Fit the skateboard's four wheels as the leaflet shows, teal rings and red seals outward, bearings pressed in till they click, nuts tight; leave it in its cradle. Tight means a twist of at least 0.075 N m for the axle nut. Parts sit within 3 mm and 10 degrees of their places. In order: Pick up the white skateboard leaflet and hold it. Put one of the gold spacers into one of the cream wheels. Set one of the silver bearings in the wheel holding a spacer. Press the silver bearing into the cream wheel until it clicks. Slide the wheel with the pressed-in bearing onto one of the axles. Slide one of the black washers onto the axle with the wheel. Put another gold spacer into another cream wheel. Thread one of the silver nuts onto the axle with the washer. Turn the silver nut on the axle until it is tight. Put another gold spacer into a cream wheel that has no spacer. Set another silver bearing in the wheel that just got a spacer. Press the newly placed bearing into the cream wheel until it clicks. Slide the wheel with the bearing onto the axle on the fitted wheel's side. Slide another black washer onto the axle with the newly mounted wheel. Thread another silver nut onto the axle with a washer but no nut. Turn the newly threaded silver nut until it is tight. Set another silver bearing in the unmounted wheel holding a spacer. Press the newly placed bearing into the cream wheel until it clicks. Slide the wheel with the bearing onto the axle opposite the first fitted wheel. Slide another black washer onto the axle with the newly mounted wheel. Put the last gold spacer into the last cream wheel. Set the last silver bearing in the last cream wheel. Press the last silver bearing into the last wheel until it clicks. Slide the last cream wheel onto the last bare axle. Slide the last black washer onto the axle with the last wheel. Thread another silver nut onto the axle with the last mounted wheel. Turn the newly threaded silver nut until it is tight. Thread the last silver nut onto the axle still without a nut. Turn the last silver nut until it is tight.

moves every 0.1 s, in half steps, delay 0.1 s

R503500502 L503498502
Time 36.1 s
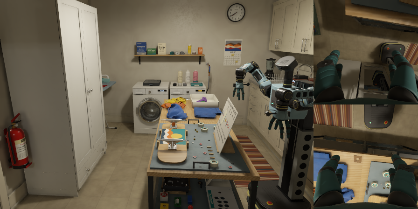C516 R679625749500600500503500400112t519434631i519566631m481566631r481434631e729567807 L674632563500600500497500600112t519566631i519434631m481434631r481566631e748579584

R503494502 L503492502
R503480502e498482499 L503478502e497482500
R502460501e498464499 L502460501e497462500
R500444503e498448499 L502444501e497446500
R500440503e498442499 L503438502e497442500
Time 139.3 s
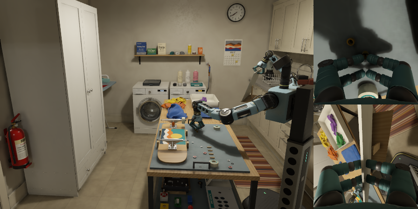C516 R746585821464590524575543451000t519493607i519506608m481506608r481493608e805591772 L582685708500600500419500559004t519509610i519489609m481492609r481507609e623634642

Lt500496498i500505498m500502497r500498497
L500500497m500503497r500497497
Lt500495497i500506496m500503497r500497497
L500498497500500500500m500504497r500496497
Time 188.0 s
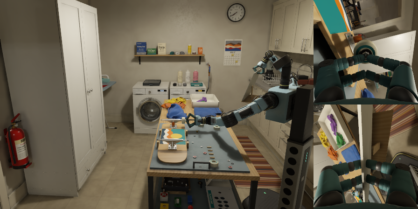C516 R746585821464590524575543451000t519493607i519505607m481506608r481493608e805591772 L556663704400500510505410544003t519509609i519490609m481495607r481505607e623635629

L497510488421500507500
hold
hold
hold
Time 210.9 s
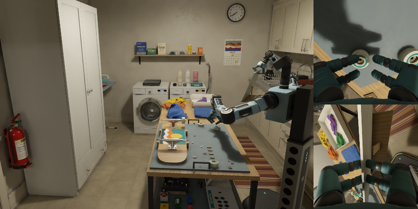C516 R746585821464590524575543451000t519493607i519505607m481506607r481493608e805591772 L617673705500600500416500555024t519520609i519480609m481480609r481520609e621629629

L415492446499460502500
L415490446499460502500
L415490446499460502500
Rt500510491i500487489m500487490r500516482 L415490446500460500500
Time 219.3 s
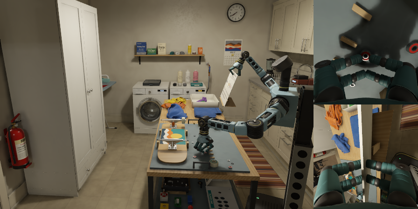C516 R679585795458590508588543483000t519493607i519505607m481506607r481493608e752591773 L575684605500600500408500460011t519513608i519486609m481494608r481506607e639626562

L534472569500510500500
L542480585500512500500
L545486592501512498500
L545486594500514500500
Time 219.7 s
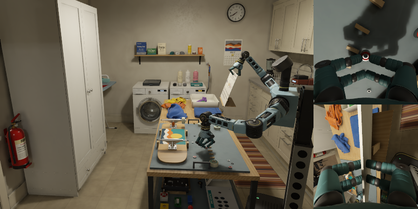C516 R679585795458590508588543483000t519493607i519505607m481506607r481493608e752591773 L580679615499600499406499465011t519513608i519486609m481494608r481506607e638627565

L547488593501514498500
L548488594501514498500
L547488593501512498500
L545486594502514501500
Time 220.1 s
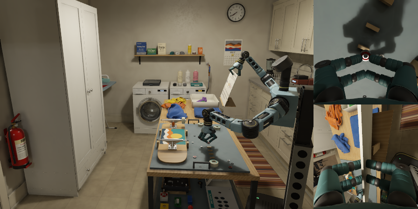C516 R679585795458590508588543483000t519493607i519505607m481506607r481493608e752591773 L588677631500600500404500472011t519513608i519486609m481494608r481506607e635630572

L547486593502514501500
L547488593500514500500
L547488593500512500500
L547488593501512498500
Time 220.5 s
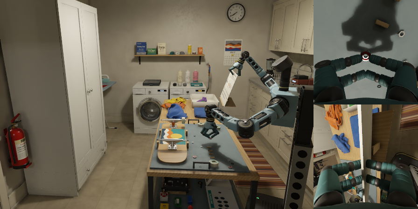C516 R679585795458590508588543483000t519493607i519505607m481506607r481493608e752591773 L595675646499600500402499479011t519513608i519486609m481494608r481506607e631633582

L547486593501514498500e482504573
L545486592501514498500
L547486593502514501500
L547488593502514501500e486488574
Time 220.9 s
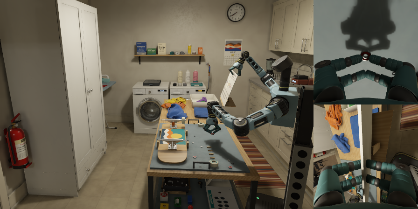C516 R679585795458590508588543483000t519493607i519505607m481506607r481493608e752591773 L602673660500600499401500486011t519513608i519486609m481494608r481506607e629634590

L548488591502514501500e488482575
L546488590500514500500e491482577
L545486592501512498500
L545486592503512500500
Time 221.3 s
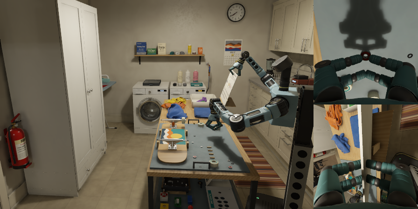C516 R679585796458590508588543482000t519493607i519505607m481506607r481493608e752591773 L610672677499600499400499494011t519513608i519486609m481494608r481506607e627631606

L547486593503512500500
L548486591502514501500
L548486591502514501500
L546486590502514501500
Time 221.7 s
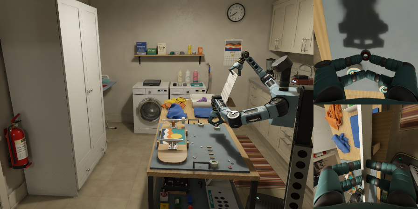C516 R679585796457590508588543482000t519493607i519505607m481506607r481493608e752591773 L618669693500600499400500502011t519513608i519486609m481494608r481506607e629630621

L544488589502512501500
L538488577502512501500i500509494
L531490559
L519494536502506501500
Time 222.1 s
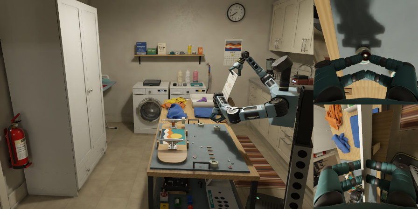C516 R679585796457590508588543482000t519493607i519505607m481506607r481493608e752591773 L624668707500600499400500509011t519513608i519486609m481494608r481506607e634627634

L511496515
hold
hold
hold
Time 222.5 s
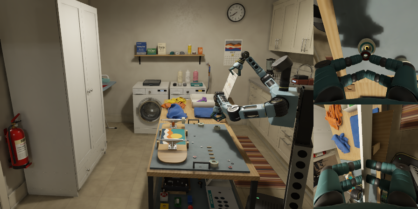C516 R679585796457590508588543482000t519493607i519505607m481506607r481493608e752591773 L626667711499600499401499511011t519513608i519486609m481494608r481506607e635626636

hold
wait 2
L499498494
hold
hold
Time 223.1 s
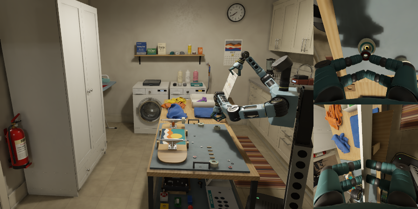C516 R679585796457590508588543482000t519493607i519505607m481506607r481493608e752591773 L626667711499600500401499511011t519513608i519486609m481494608r481506607e635626636

hold
L500510497
L498524499
L499540502501500498500
L499548502
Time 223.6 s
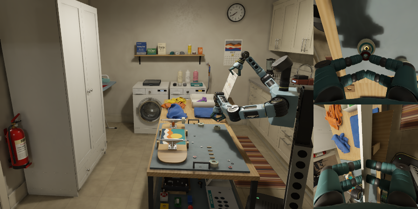C516 R679585796457590508588543482000t519493607i519505607m481506607r481493608e752591773 L626669711499600500401499511011t519513608i519486609m481494608r481506607e635628636

L499546502
L498538499
L500522497
L501510496
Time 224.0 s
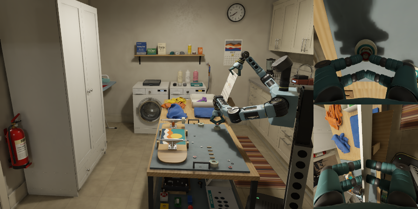C516 R679585796457590508588543482000t519493607i519505607m481506607r481493608e752591773 L625677712500600500401500511011t519513608i519486609m481494608r481506607e636630636

hold
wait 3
L501500498
hold
L501502498
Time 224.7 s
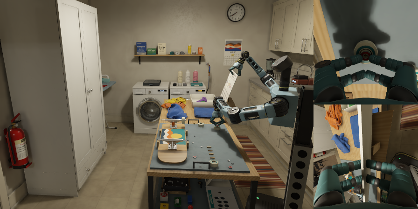C516 R679585796457590508588543482000t519493607i519505607m481506607r481493608e752591773 L625678712500600500401500511011t519513608i519486609m481494608r481506607e636631636

L501504498
L501506498
L502506497
L502506497
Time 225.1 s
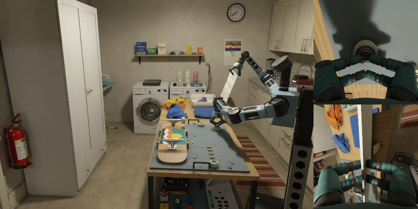C516 R679585796457590508588543482000t519493607i519505607m481506607r481493608e752591773 L625679712500600500401500511011t519513608i519486609m481494608r481506607e636631636

L501506496
hold
hold
hold
